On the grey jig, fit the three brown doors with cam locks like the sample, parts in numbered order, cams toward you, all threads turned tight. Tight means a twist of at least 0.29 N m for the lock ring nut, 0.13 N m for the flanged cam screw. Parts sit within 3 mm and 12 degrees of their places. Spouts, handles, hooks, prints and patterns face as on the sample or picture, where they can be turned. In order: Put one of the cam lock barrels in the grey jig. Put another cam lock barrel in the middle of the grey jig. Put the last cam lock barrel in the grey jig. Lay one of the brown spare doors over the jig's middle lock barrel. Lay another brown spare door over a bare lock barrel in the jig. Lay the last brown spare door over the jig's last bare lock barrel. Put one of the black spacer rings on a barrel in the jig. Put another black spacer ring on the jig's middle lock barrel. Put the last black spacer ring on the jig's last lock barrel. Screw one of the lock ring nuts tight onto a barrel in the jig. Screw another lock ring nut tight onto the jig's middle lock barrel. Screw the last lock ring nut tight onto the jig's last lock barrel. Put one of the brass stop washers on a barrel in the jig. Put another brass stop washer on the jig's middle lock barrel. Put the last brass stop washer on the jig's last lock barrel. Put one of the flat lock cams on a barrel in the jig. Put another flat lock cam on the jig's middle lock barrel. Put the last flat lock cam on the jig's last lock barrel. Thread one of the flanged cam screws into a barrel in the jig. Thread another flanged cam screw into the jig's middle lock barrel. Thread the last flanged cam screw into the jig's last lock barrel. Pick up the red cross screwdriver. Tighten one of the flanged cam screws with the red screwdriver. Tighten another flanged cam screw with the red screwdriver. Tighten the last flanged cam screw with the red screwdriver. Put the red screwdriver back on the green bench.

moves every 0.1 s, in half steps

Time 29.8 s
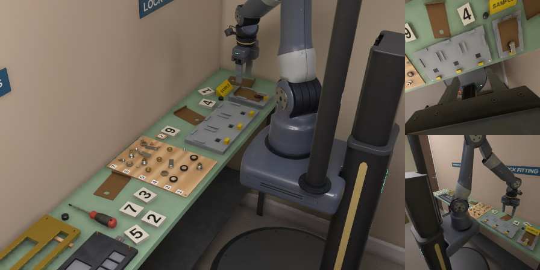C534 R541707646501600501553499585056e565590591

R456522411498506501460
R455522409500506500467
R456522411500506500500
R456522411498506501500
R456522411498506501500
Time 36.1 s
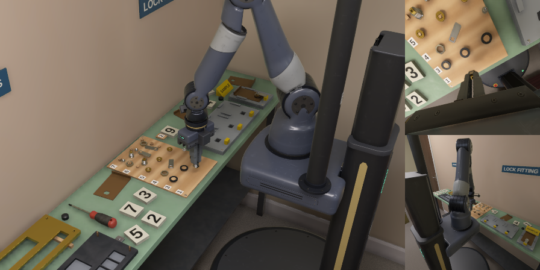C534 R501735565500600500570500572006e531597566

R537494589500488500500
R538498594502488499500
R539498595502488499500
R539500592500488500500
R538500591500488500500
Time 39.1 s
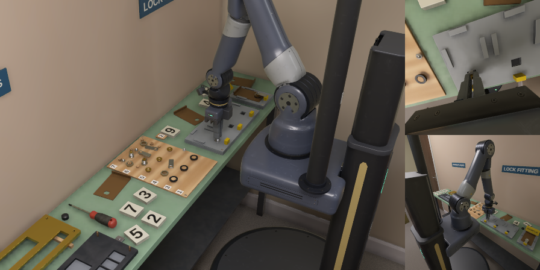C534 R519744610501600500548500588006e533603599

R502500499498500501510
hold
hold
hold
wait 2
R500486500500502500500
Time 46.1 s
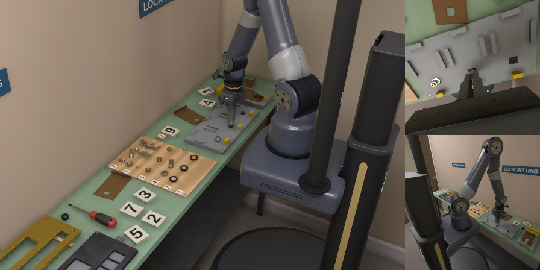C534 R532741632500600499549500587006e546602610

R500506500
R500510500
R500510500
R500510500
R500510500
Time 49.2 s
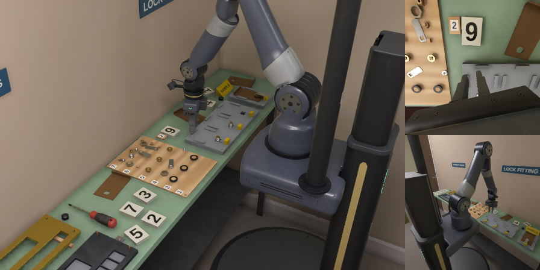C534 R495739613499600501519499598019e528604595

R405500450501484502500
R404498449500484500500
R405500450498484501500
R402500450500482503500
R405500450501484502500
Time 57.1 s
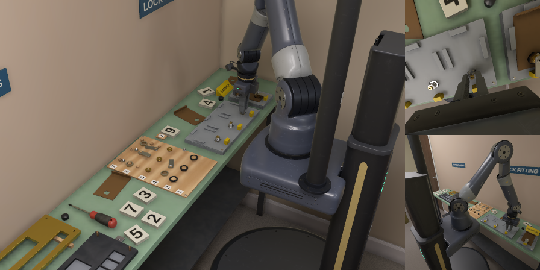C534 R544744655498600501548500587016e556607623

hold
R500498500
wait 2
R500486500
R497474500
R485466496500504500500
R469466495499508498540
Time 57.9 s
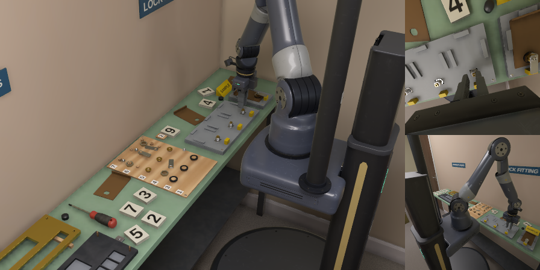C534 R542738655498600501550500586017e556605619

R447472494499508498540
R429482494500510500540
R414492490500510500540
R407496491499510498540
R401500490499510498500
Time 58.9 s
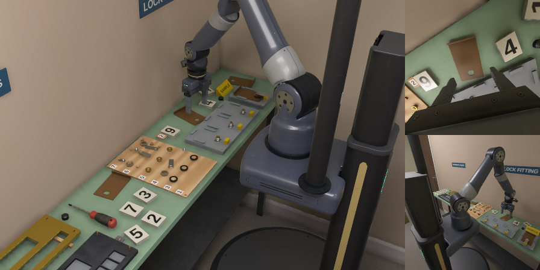C534 R500741650500600500565500576079e532612615

R484538499500508500500
R494528499501506502500
R502514499
hold
hold
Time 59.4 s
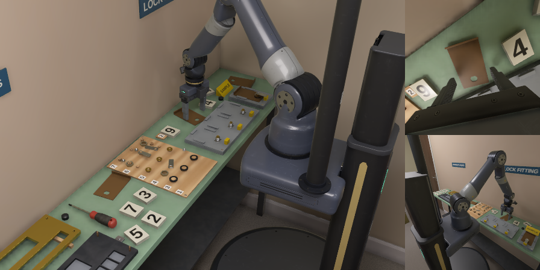C534 R498747650500600500568500573079e528616617

R500498500
hold
R500502500
R502508499
R502510499
R502508499
R500508500
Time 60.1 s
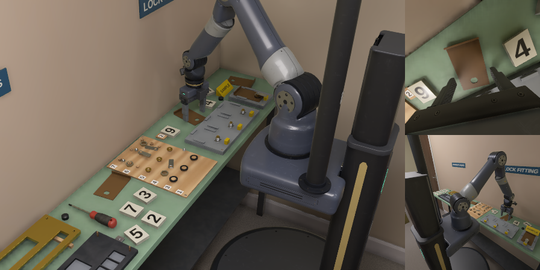C534 R498748650500600500568500573079e528617618

R500508500
R502508499
R502508499
R502510499
R502508499
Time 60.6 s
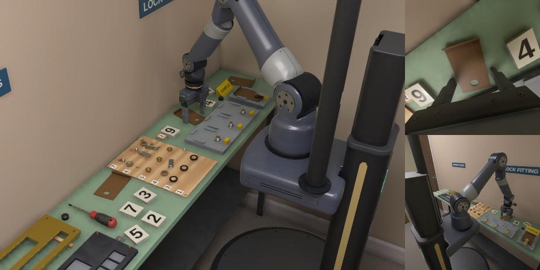C534 R498751650500600500568500573079e527619619

R502498499
hold
hold
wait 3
R500500500500500500460
R500500500500500500460
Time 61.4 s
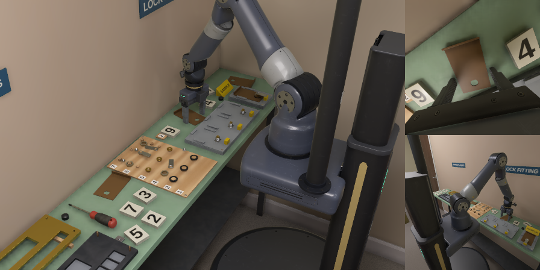C534 R498751650500600500568500573073e527619619

R502498499500500500460
R502500499500500500490
R502500499500500500490
R502500499500500500490
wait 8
R502486499
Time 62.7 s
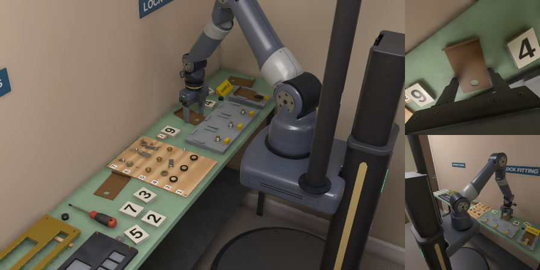C534 R498751650500600500568500573067e527619619

R502470499
R500452500
R503440498500498500500
R523442488500494500500
R547450476498490501500
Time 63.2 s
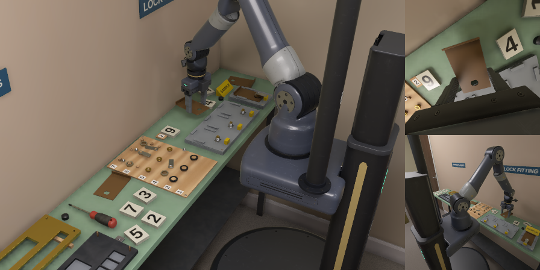C534 R502738648500600500566500575067e532611613

R574468462498486501500
R589486453500486500500
R596500448500486500500
R587508452499486498500
R568520464499486498500
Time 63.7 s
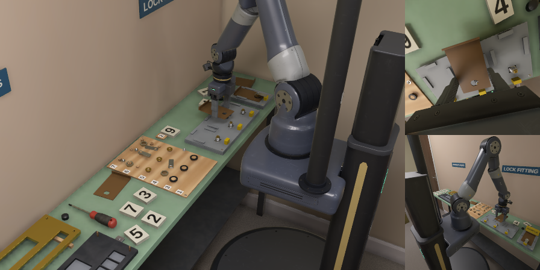C534 R524736636500600500555501583067e544601608

R547532476500486500500
R522534489500488500500
R506530495502492499500
R502516499502496499500
R502504499500498500500
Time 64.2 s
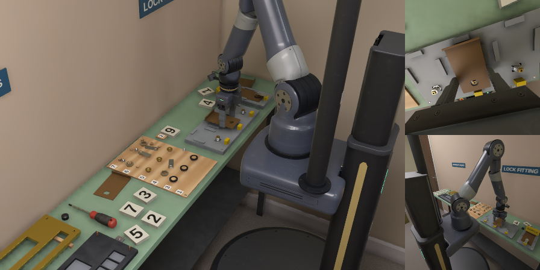C534 R528743634500600500548500587067e543605612

hold
R500500500
hold
R500502500
R500506500500502500500
R500508500
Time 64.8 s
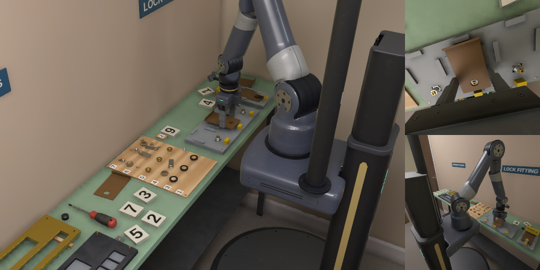C534 R528744634500600500549500587067e543605613

R500508500
R500508500
R500508500
R500508500
R500508500
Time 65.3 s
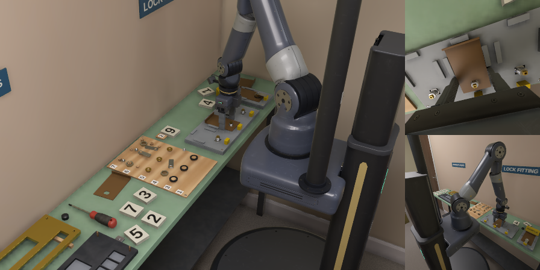C534 R528747634500600500549500587067e541607615

hold
hold
R500500500
R500500500500500500500
hold
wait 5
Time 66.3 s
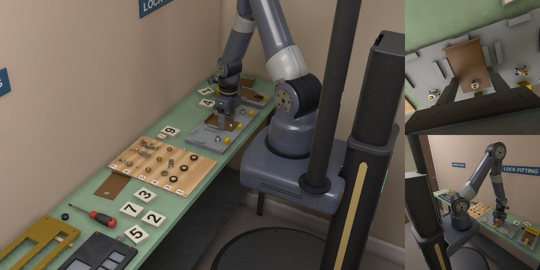C534 R528747634500600500549500587067e541607615

R500500500500500500510
hold
hold
hold
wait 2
R502488499
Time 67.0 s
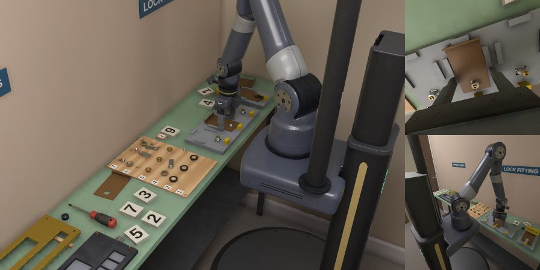C534 R528747634500600500549500587077e541607615

R503474500498502501500
R504460502498514501500
R505454511500528500460
R515458534502534499460
R523468560500534500460
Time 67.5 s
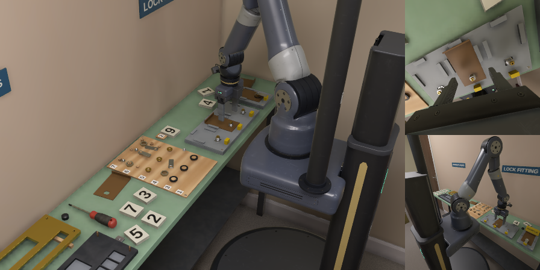C534 R530737638500600500563500578068e547601610

R531482581500536500460
R535492593500536500460
R535498593500534500463
R536500595500534500500
R537500596502536499500
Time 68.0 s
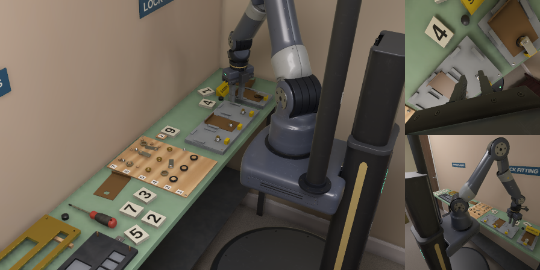C534 R539735662500600499585501553023e555605619

R537500596502536499500
R536500595502534499500
R536500595500534500500
R535500593500534500500
R535500593502534499500
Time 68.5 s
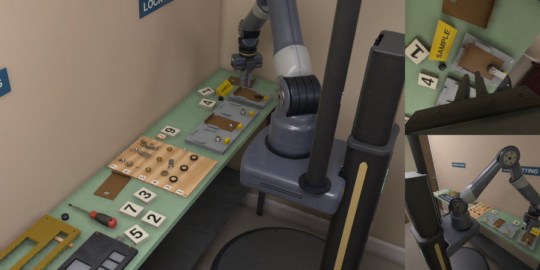C534 R549735688500600499598501522013e561615632

R536500595502536499500
R536502595502536499500
R533508587502534499500
R530516579502534499500
R523528560500534500500
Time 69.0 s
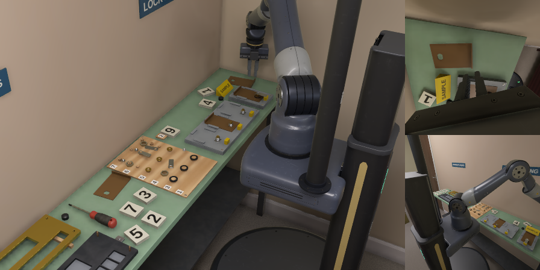C534 R558737712500600499599500489013e565629644

R516536540501534502500
R508534521503530500500
R503526508502522499500
R500514500502512499500
hold
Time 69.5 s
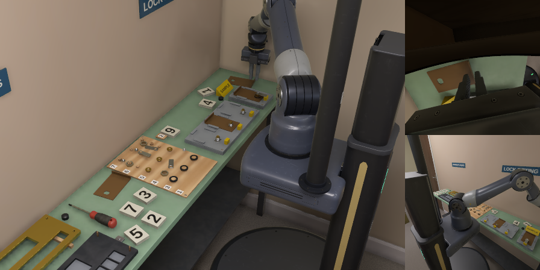C534 R560745719500600500594500466013e566638649

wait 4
R500498497
hold
hold
R499498498
hold
hold
R499508498
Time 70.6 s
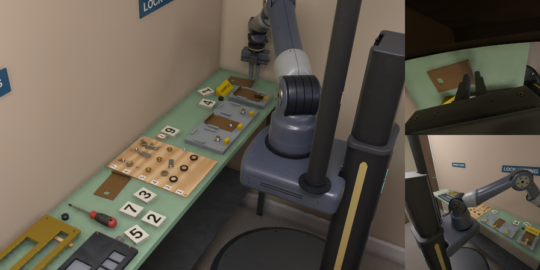C534 R560745718500600500594500466013e566638649

R499520498
R499524498
R500518497
R500508497500502500500
hold
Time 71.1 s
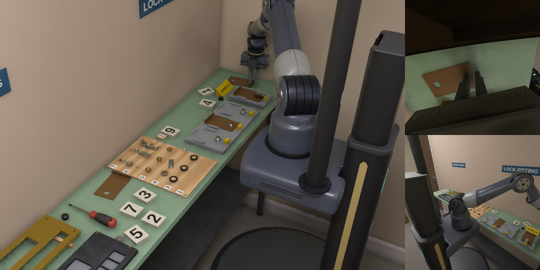C534 R560750718500600500594500465013e566640650

hold
R500498500500500500486
hold
hold
R500498497
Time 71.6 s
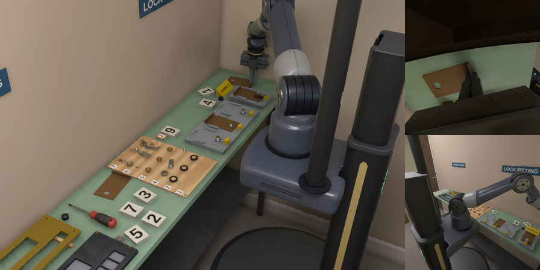C534 R560750718500600500594500465002e566641651

hold
hold
R500490497
R499480498
R500470500
R500462500
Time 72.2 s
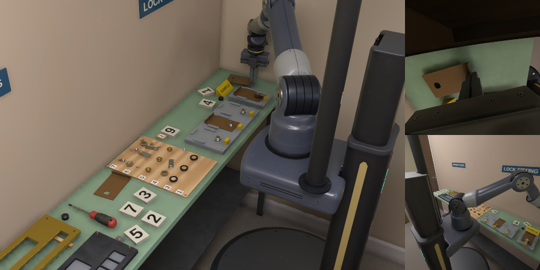C534 R560746718500600500594500465002e566639650

R500454497
R498450494500496500500
R489454481500484500500
R477462465500470500500
R468476452500452500500
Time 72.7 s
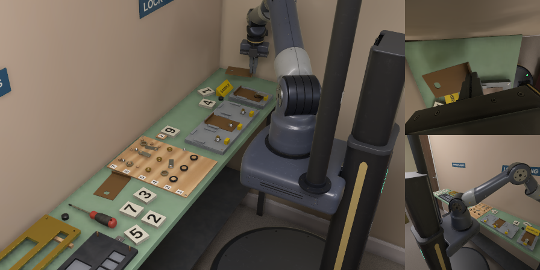C534 R557735714500600500597500477002e565629644

R464486447500438503500
R465494444500426503500
R464496442500418500500
R464498442500414500500
R465498444498414501500
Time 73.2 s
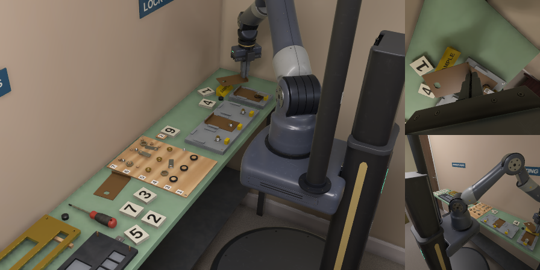C534 R547733699500600500589500545002e560620636

R465498444498412501500
R464498442500412500500
R465498444501414502500
R465498444500414503500
R464498442498412501500
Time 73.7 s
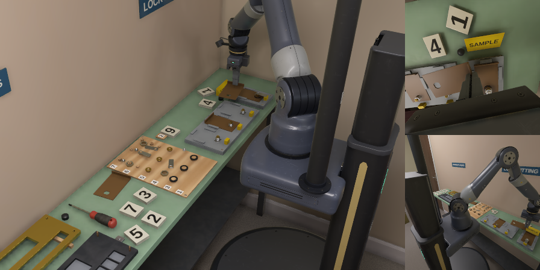C534 R537733685500600500528500596002e555613629

R464498442500412500500
R465502444500414500500
R466504446498414501500
R467510447498412501500
R472516454498416501500
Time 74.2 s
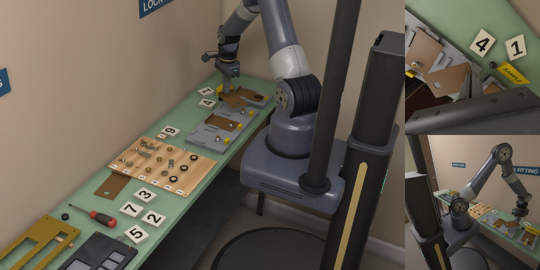C534 R528735670500600500449500586002e549609622

R482524468498426501500
R491530484498440501500
R498526494501458502500
R499520498501472502500
R502508499500486500500
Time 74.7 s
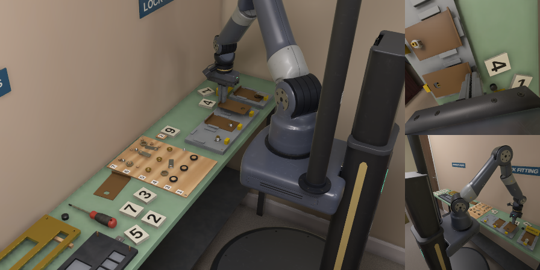C534 R525741665500600500414500550002e546612624

hold
hold
R500498500500500500500
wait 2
R502502499
R500504497
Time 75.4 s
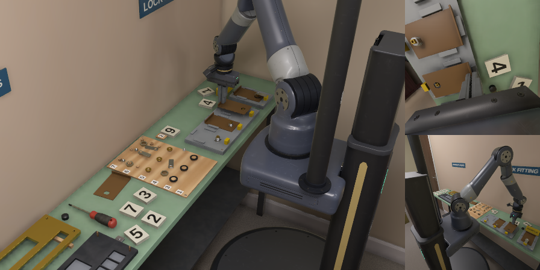C534 R525742665500600500413500548002e545612624

R500504497
R500504500
R500504500
R502502499
hold
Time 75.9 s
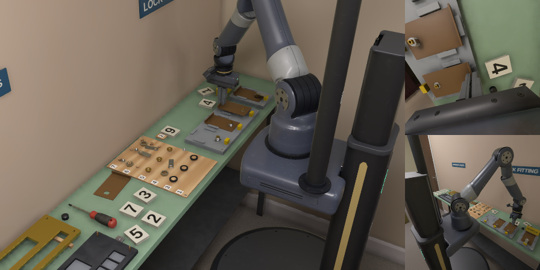C534 R525743665500600500413500548002e545613625

R502500499
hold
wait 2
R500502500
R500506500
R500508500
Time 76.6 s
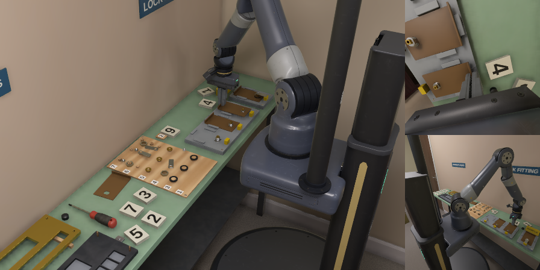C534 R525745665500600500413500548002e545614626

R502508499
R502508499
R502508499
R500504500
R500498500
hold
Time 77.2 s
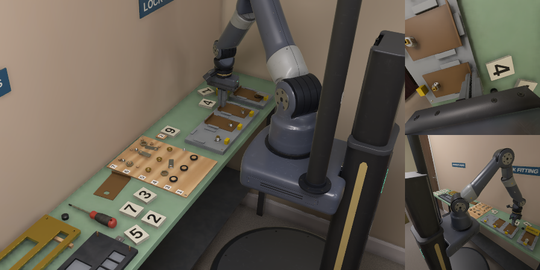C534 R525746665500600500413500548002e544615626

hold
hold
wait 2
R502500499500500500511
hold
hold
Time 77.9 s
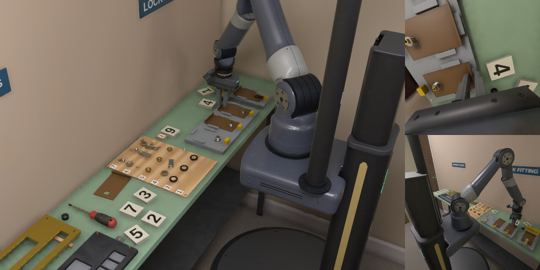C534 R525746665500600500413500549013e544615626

hold
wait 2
R499486498
R498472497
R494460492500508500500
R488456479500520500540
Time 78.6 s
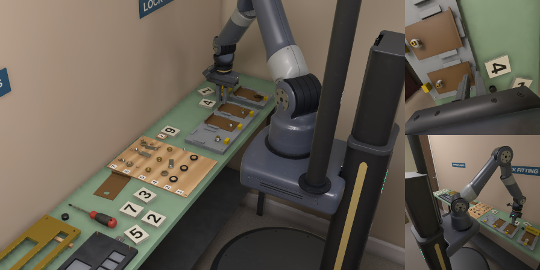C534 R524741665500600500414500550013e545611623

R472464461500532500540
R458476442500542500540
R449488429502548499540
R442494419500554500540
R436496415500558500537
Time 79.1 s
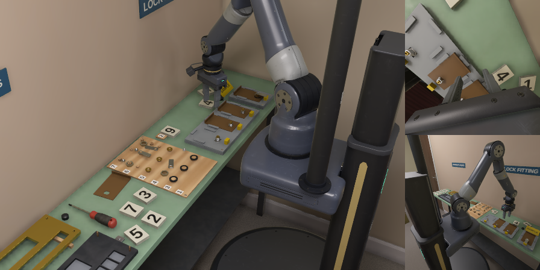C534 R512735649500600500440500580052e540605612

R438498417500558500500
R439500416500558500500
R439500416498558501500
R439498418498558501500
R438498417500558500500
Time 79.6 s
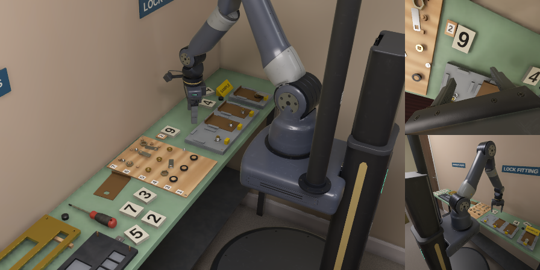C534 R495735626500600500490500600080e531604599

R439500418500556500500
R438500417498558501500
R438498417498558501500
R438498417500558500500
R439500418500558500500
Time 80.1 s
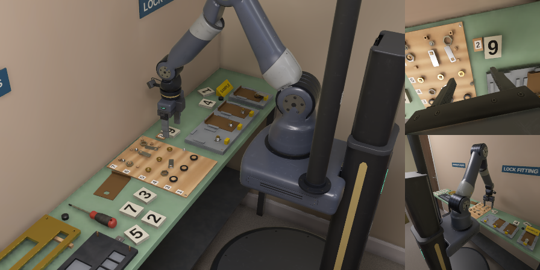C534 R478735603500600501542499591080e522606587

R438500417500558500500
R438500417498558501500
R439500418498558501500
R439498418501558502500
R439498418500558500500
